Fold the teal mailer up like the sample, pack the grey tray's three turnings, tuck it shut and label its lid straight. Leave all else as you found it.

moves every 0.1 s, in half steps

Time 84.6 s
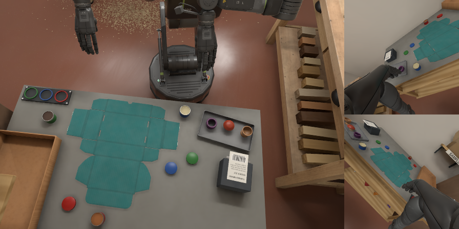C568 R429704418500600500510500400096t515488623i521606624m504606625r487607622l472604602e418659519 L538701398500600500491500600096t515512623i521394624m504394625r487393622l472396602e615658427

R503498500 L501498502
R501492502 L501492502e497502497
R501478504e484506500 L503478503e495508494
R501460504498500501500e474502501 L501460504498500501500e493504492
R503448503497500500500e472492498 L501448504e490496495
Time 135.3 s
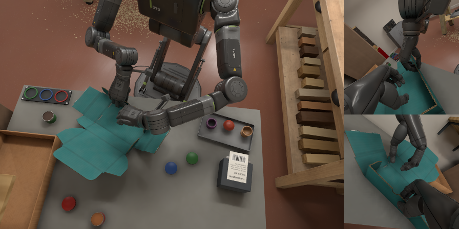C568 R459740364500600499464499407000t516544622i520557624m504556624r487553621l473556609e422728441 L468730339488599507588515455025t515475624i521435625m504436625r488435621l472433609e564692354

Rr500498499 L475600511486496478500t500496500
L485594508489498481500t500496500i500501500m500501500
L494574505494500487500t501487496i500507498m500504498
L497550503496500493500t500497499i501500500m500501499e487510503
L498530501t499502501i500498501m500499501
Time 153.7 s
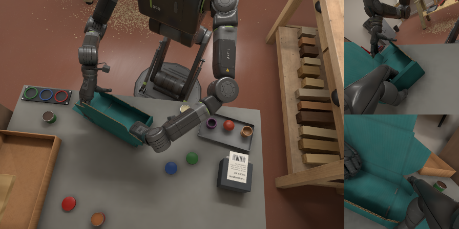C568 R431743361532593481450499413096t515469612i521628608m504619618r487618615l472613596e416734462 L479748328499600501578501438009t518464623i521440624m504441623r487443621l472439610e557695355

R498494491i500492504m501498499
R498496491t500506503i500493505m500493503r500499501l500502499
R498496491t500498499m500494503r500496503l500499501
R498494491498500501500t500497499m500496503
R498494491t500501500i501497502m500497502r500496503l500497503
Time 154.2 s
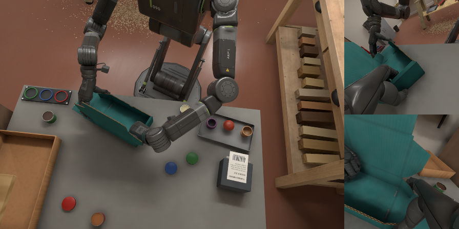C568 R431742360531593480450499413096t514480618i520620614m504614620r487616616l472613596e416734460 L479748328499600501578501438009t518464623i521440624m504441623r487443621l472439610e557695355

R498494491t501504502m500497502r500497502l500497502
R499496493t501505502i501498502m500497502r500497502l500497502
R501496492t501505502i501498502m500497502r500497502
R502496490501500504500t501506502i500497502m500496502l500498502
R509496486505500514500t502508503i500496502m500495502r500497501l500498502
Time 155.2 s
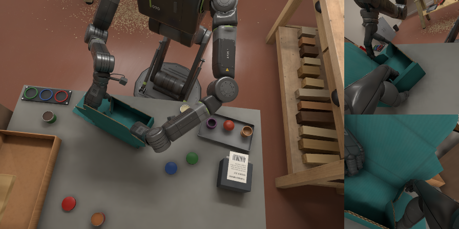C568 R437740353503600492448495415094t508498623i514611619m503603625r488608621l472605601e420729445 L480749327500600500578500438011t518471624i521446622m504442623r487443621l472439610e557695355

R566502463508496515500t506511503i505490505r500496501e515472442
R563498469505494509500t506506502i508490505m502496501l500498502e516474449
R555478481505490503500e510476460
R546456492503484500500t502501500e487462466
R544438502497474500500e464456481
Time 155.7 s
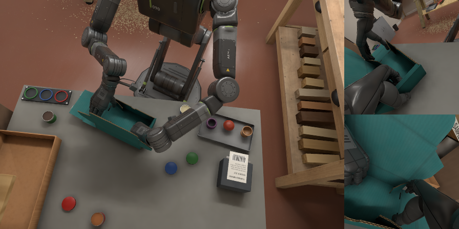C568 R442735349496600494444493417084t514509626i510617617m501599626r487604622l473602604e421722434 L480749327500600499578499438013t521475625i520450621m504445621r488444620l472439610e558695355

R543434507492460499500i510485507e459466496
R552444508480442499500
R565456507469426498500 Lt497473491i500498501m500494504r500497502
R578470507462414499500
R496504498504506499500 L497500500500500500500
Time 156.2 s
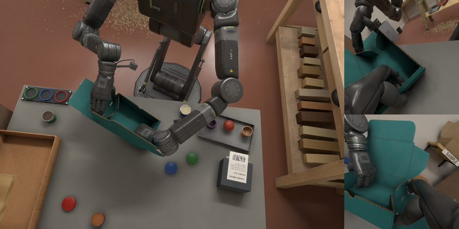C568 R447721350500596472474473407087t516508625i509620615m501599626r487604622l473601604e411719440 L483748326492600502579508439006t521470623i520448621m505449618r488447619l472439610e561697356

L494498502
hold
R510506502 Lt498483495i500505499m500500499r500499500
Ri507489504
hold
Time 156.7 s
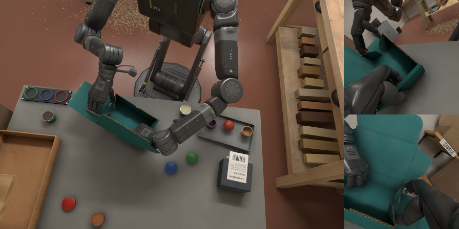C568 R444724349497598482458482411081t515509625i513612619m502597626r487605622l473601604e414719436 L482748326494600501579506439007t520467624i521446623m504443621r488443621l472439610e561696355

Lt498481493m500497502
hold
hold
R507508505506494500500
R498510507511496501500
R486518512517498501500
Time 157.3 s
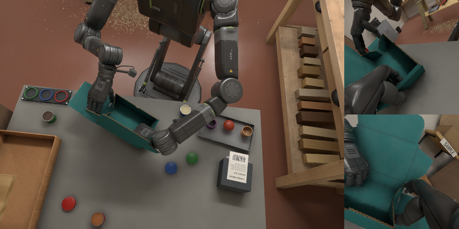C568 R443724350496598483458483411081t515509625i514612620m503597626r488605622l473601604e414718436 L483748326494600501579505439007t520467624i521446623m504442622r488443621l472439610e561696355

R475528514520500499500 L494504502500500497500
R471540515517498498500 L494508502499500496500
R469550516514498498500 L495512504498498491500
R473556515509498498500e484510530 L497516503498498491500t498485495m500501500r500501500
R478556511506498498500t501514500i502483505m500484498r500496500l500499501 L497520503498498491500i500505498m500499500
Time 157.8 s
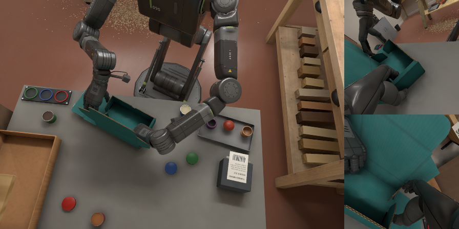C568 R437733353496600496457494410077t515508625i519603623m504598626r488605622l473601604e411719440 L482748326498600500580502439006t520464623i521444623m504440623r488443621l472439610e560695355

R484546509t501517499i502482504r500490500l500494503 L498520501
R491532505t501516498i501484502m500486498r500485500l500490505 L501520502499500496500t498484494i500504499m500499500r500499500
R494516502t499491499i501493499m500499501r500487501l499490504 L501520502
R497506500i501499498m500502501r500490500
Rl500497501 L501520502500500497500
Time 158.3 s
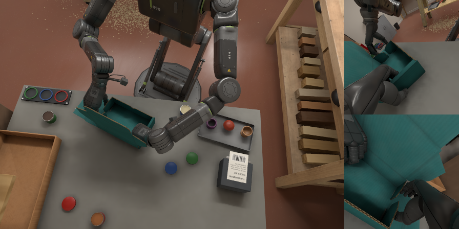C568 R434741355497600497458496409054t515515625i521583626m504583625r488588622l472590609e410721444 L482749326501600499580499440006t519464623i521445622m504440623r488443621l472439610e559695355

R499500498l501497500
Rt500498500
Rl500498500 L499500498500500500500
hold
Lt498483493i499506498m500502500r500501500l500501500
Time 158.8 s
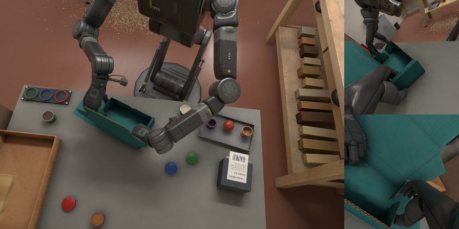C568 R434741354497600497458496410060t515510624i521584625m504584625r488585622l472587609e410722444 L482749325501600499580499440006t519463623i521443623m504440623r488443621l472439610e559695355

hold
Lt499483494i499508498l500502500
hold
R497496503497504500500 L505510503
R494492502496508498500 L508522503501500502500t499483493i500509497m500501500l500502500
R494492502497508500500 L511524504
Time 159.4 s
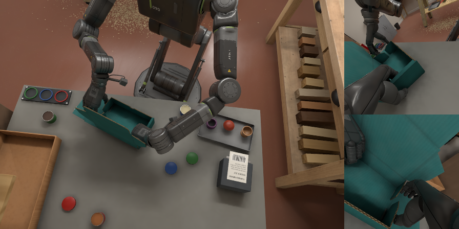C568 R433741355498600496455495411060t515510624i521584625m504584625r488585622l472587609e410722444 L481749325499600499580500440004t518462623i520443624m504442623r488444621l472441610e559695355

Lt499481493m500501500
hold
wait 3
Ri500500501
R503498497
hold
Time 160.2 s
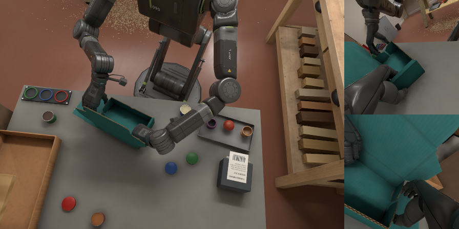C568 R433740355498600495454495412060t515510624i521585626m504584625r488585622l472587609e410722444 L482749325498600500580501441004t518462623i520443624m504443623r488444621l472442610e559696355

hold
R500500500
hold
hold
R500482503 L508524503
R501464504i500500499
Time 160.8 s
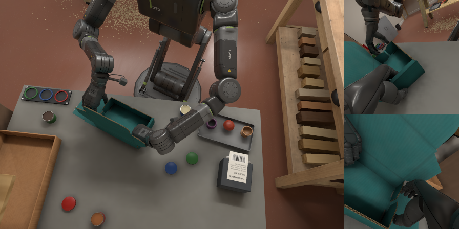C568 R433738355497600496454495412060t515510624i521584626m504584625r488585622l472587609e411722443 L482749325498600500580501441004t518462623i520443624m504443623r488444621l472442610e559696355

R502438506497498500500 L505526503
R509426508496492498500t500503500i500499500m500497500r500497500l500497500 L504528505
R527430503486476499500t500508500i500493500m500491500r500492500l500491500 L503528503
R546448497477460498500t500512500i500488500m500488500r500488500l500488500
R563468490469444498500t500511500i500488500m500488500r500488500l500488500 L503530503
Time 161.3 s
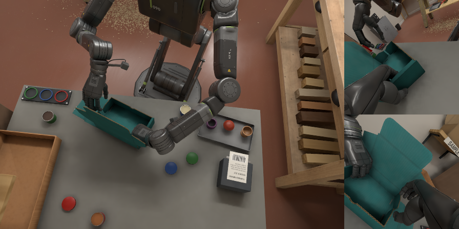C568 R440723355500599484472484405042t515518625i521575625m504574625r488575622l472576609e408718442 L481749325498600500580501441004t518462623i521443623m504443623r488444621l472442610e559696355

R573478487465436499500t500510500i500488500m500489500r500488500l500490500
R578482485460432497500t500508500i500495500m500495500r500495500l500495500e482510540
R579482487460430497500t500503500i500495500m500496500r500496500l500497500
R576484487460428497500i500499500m500499500
R576486487462428496500t501505498i500496499m500497499
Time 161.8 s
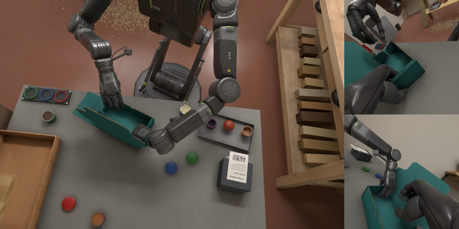C568 R458719351516590460522457413025t515526625i521566625m504566625r488567622l472569609e404720450 L481749325498600500580501441004t518463623i521443623m504443623r488444621l472442610e559696355

R578492483461430494500t500502500i500499500m500499500
R578498480462434496500t500505499i500498500m500498500
R574510472466442495500t500509498i500496499m500498499
R568518465470450497500t500499500i500501500m500501500e523490453
R565524459473454497500t500496501i500502500e557522447
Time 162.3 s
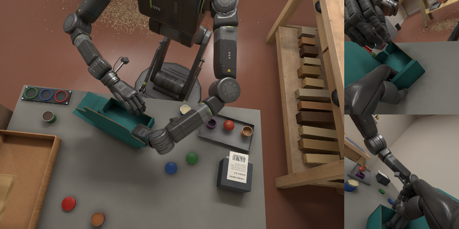C568 R480719345545574451560434455017t515533623i521564625m504564625r488566622l472568609e403714444 L481749325499600500580501441004t519463624i521443623m504443623r488444621l472442610e559696355

R572526458472452498500 L503530503500500497500
R566524463475456498500
R547516475482468497500
R524508487489484499500
R507502496494494500500
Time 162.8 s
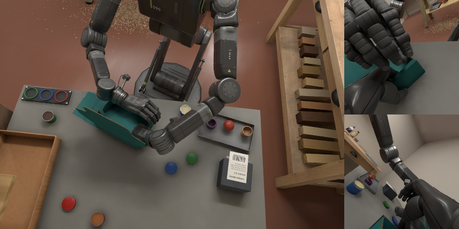C568 R492723339559566454567428483022t515528624i521566625m504566625r488566622l472568609e421721433 L481749325498600500581501441004t519463623i521443623m504443623r488444621l472442610e559696355

R499500498
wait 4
R496500498
R493502498
hold
hold
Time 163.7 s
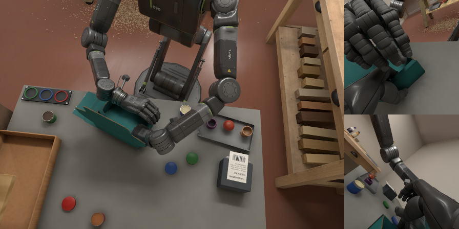C568 R492723338559566454568428484022t515528624i521566625m504566625r488566622l472568609e421721433 L481749325498600500581501441004t519463624i521443623m504443623r488444621l472442610e559696355

hold
R502508496 L503528503
R503518495 L503526503t499485494i500507499
R506530495 L503524503t498487495i500505499m500499501
R502536496 L503522503t498489496m500498501
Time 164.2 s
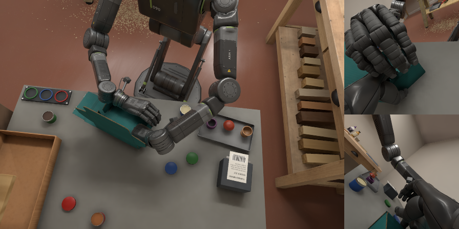C568 R493728338559566454567428484022t515528624i521566625m504566625r488566622l472568609e423723433 L481749325499600500581501441005t519463624i521444623m504443623r488444621l472442610e559696355

R500536497 L504520502t498490497i500503500
R500532500 Lr500499500
R500534500 Lt498491497i500502500
R500540500t501493502 Lt498491497m500499500
R500542500t502488503 Lt498491497
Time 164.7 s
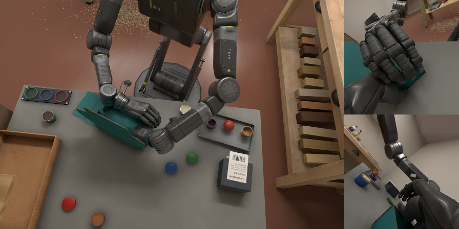C568 R493732337560565453567428485008t513543621i521566625m504566625r488566622l472568609e426725433 L481749325499600500581501441006t518464624i521444623m504441624r488443621l472442610e559696355

R500544500t503482504 Lt498491497
R502540499t505477505 Lt498491497r500499500
R503538497t506472506
R503536497t507467506
Rt507464506
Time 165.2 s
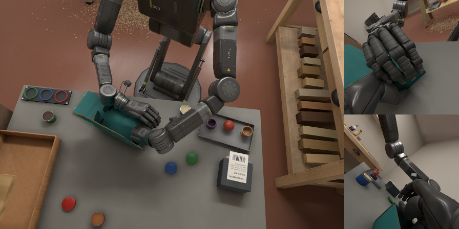C568 R493733338559565453568428485006t512545620i521566625m504566625r488566622l472568609e426725434 L481749326499600500581501441007t518465624i521445623m504441624r488442621l472442610e558696355

Rt508461506
Rt509459505
Rt510457504
Rt511456504
R502540499t512456503 Lt498488496i500503500
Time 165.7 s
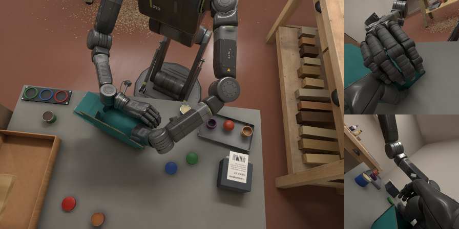C568 R493732337559565453568428485011t513540621i521566625m504566625r488566622l472568609e426725433 L481749326499600500581501441007t518465624i521445623m504441624r488442621l472442610e558696355

R500528500t512457503e501502504 Lt500478491i500508497m500503499r500501500
R500510500t513458503 Lt501470486i499512495m500506498r500502499
R498480501504500499500t513460502 Lt501470486i499513495
R491456505
R469442516
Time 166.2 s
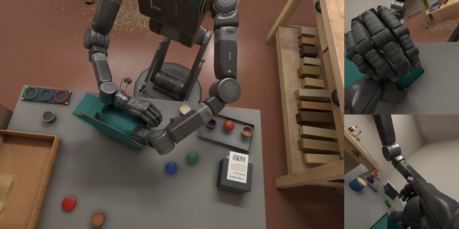C568 R494726337559566454568429484040t523510625i521566625m504566625r488566622l472568609e423722432 L481748326498600501580502441003t518461623i520442624m504444623r488444620l472442610e559696355

R446442526t507483499
R421454540t504495499e435484538
R412472545501500502500t493520501
R402486543507502505500t488527500
R400494537514502509500t490524500
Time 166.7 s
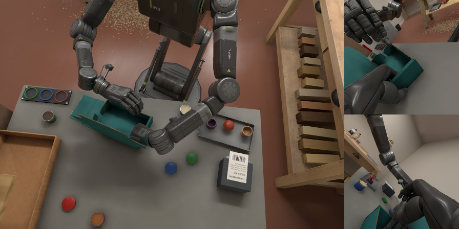C568 R473718347557569455569430481031t519520625i521566625m504566625r488566622l472568609e409718441 L481748326498600501580502441003t518461623i519442624m504444623r488444620l472442610e558696355

R397504528522502516500t494513499
R395512520528504523500e442444519
R394518515531504526500e447438512
R394518515531504526500
R397518516531504526500
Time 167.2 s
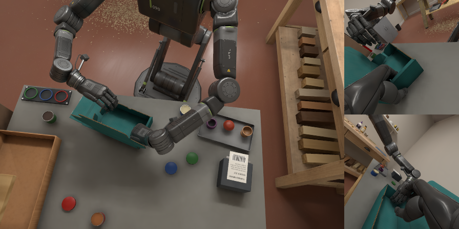C568 R446722353541587472580451465023t515528625i521566625m504566625r488566622l472568609e396706446 L481748326498600501580502441003t518461623i519442624m504444623r488444620l472442610e559696355

R398522514530506525500
R401532512524504521500
R413546510517502514500
R437564504511500509500
R465576499
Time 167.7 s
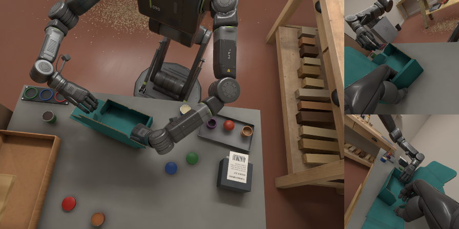C568 R425733356528595486584469456023t515528625i521566625m504566625r488566622l472568609e392700446 L481748326499600501580502441003t518461623i519442624m504444623r488444620l472442610e559696355

R495576491e515520492
R517564486
R538538477
R553524472
R557512468
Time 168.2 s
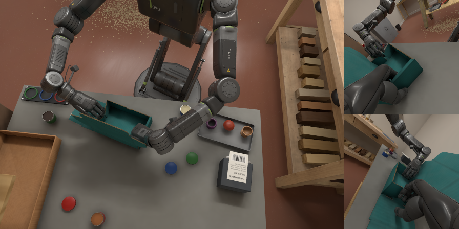C568 R431744352528595486585469457023t515528625i521565625m504566625r488566622l472568609e397705443 L481748326499600501580502441003t519461623i519442624m504444623r488444620l472442610e558696355

R557502468
R550498472i500500501
R540494479
R521486490
R501472502 Lt500480491i501511496m500502499
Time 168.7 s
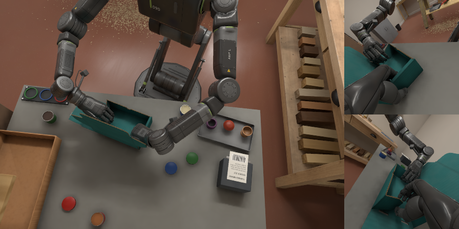C568 R441743347527595486585469456023t515528625i521566626m504566625r488566622l473568609e401706437 L481748326498600501580502441003t519461623i519442624m504444623r488444620l472442610e558696355

R483450514 L506518500t500494498i500503499m500501500
R473430524t500498500i500503500m500503500r500503500l500503500e464468526 L506516500t500501500i500499500m500499500r500499500l500499500
R466416535499502498500t500492500i500508500m500508500r500507500l500509500 L508510501t499501500i499498500m500498500r500498500l500498500
R463416546499504498500t500487500i500513500m500513500r500512500l500512500 L511502501t499501500i499497501m500497500r500497500l500497500
R454426556500508497500r500511500l500510500 L511492501t499502500i500496501m500497500r500497500l500497500
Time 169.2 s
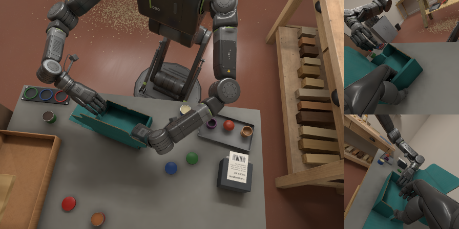C568 R434727353528595485584468455037t515521625i521573626m504573625r488573622l473576609e393699444 L481749326499600501580501441007t519463623i519441624m504442623r488442620l472441610e559696355

R439440564499510496500l500506500 L510482502t500503500i500496501m500497500r500497500l500496500
R427460569495510488500 L507468502i500497500m500499500
R423478570489506481500 L505458503t497499501i502500501m500499502r500500502l500505500
R426500562486502475500e485516574 L504456502i502502501m500501502
R437514547485500473500e495520555 L503460500t497497501r500502501l500507499
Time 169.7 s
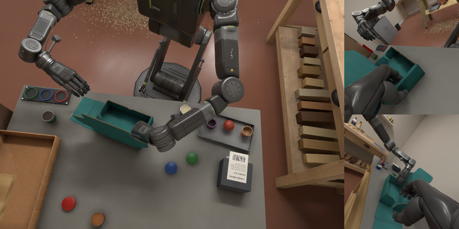C568 R415719370539589476575454453049t515515625i521579626m504579625r488580622l473582609e385699464 L483740326500600500580500441010t516465624i521438626m504440625r488440622l472443610e562693354

R460514527489500481500 L503472500t499496500i500505500m500504501r500505500l500506499
R482508513495498491500 L503486500t499495500i500506500m500504501
R498500504499498498500 L503494500t500499500i500501500m500505500r500505500
L503496500m500506499r500505500
Lt501489497i500507498m500502499r500505500
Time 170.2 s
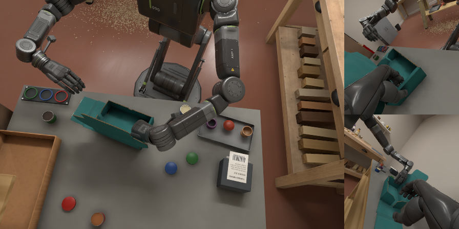C568 R412720372545585472572447456049t515515625i521579626m504579625r488580622l473582609e385701468 L483738326500600500580500441007t515465625i521440626m504445626r488447622l472448609e562691354

Lt502475490i499514495m500505497
Lt504465483i499519493m500507495
L501500502t504465482i499519492m500509495r500505498
L501504502i499520492
L501508502t502467483r501506497
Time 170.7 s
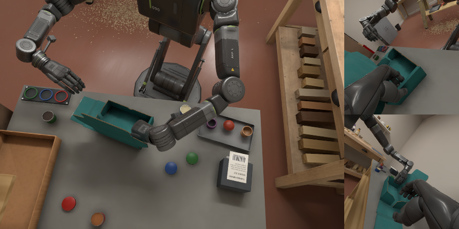C568 R412720372545585473572447456049t515515625i521579626m504579625r488580622l473582609e385701468 L483738326500600500580500441003t518461625i524441626m503445625r487449622l472448609e562692354

L501514502r501505498
L503518500501500502500
L507522499504500507500
L510524496506502510500
L514526495509502513500t500467483i495521491
